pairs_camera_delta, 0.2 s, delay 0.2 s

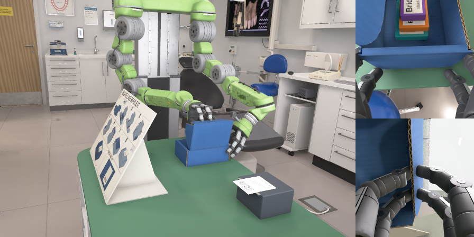R 106 11 1089, 32 37 -87, 6 -93 -37, 0, tips 18 -5 145, 18 8 145, -18 8 145, -18 -4 146. L 192 121 1195, -70 71 -4, -32 -27 91, 119, tips 19 68 147, 18 -67 147, -18 -56 150, -18 53 150. Base. Camera 1216, 3 -96 -27

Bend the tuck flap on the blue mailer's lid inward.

R: position x=+2 y=+25 z=+2 rotation rx=-3.0 ry=+0.0 rz=-0.5 thumb thumb_x=+0 thumb_y=+28 thumb_z=-21 index index_x=+0 index_y=-42 index_z=-32 middle middle_x=+0 middle_y=-43 middle_z=-34 ring ring_x=+0 ring_y=+43 ring_z=-37 | L: position x=+0 y=+1 z=-1 rotation rx=-0.1 ry=+0.0 rz=-0.1 grip=-19 thumb thumb_x=+0 thumb_y=-41 thumb_z=+2 index index_x=+0 index_y=+55 index_z=-3 middle middle_x=+0 middle_y=+48 middle_z=-6 ring ring_x=+0 ring_y=-44 ring_z=-5 | base forward=+0 left=+0 turn_left=+0.0
